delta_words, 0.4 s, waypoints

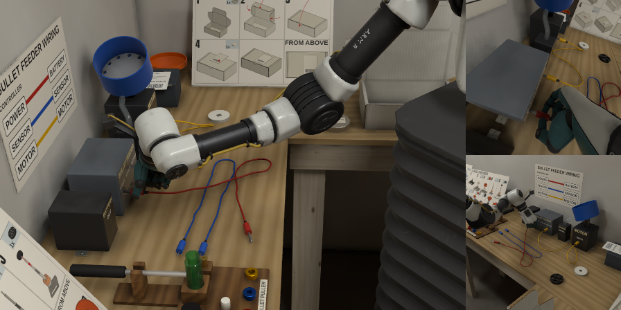R -233 769 1068, -37 91 -18, 17 26 95, 2, tips 17 34 106, 19 57 108, 7 45 63, -10 43 56, -22 42 51. Base. Camera 809, -2 53 85, 100 4 0

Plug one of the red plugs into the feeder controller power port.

R left 15 up 2 tipaway 0 close 1t503517491i503482487m500500501r500500500l500500500 B500500500
